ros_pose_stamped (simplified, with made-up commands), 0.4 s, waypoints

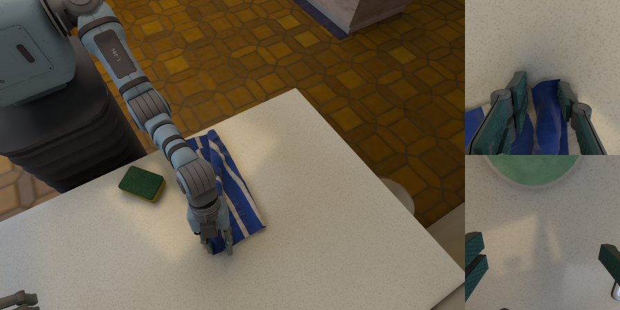R 553 -212 77, 0 0 -100, 0 -100 0, 120. L 625 225 2, 38 -7 -92, -41 -91 -10, 36. Camera 758 193 678, -43 25 -87, 52 85 -1
right_pose: {position: {x: 0.5526, y: -0.2120, z: 0.0775}, orientation: {x: 1.000, y: 0.000, z: -0.001, w: 0.000}}
right_gripper: {position: 0.1199}
left_pose: {position: {x: 0.6255, y: 0.2246, z: 0.0025}, orientation: {x: -0.956, y: 0.214, z: -0.199, w: 0.009}}
left_gripper: {position: 0.0357}

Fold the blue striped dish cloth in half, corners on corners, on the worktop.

right_pose: {position: {x: 0.5527, y: -0.2119, z: 0.0775}, orientation: {x: 1.000, y: -0.001, z: -0.001, w: 0.000}}
right_gripper: {position: 0.1200}
left_pose: {position: {x: 0.6256, y: 0.2231, z: 0.0083}, orientation: {x: -0.958, y: 0.203, z: -0.201, w: 0.008}}
left_gripper: {position: 0.0387}
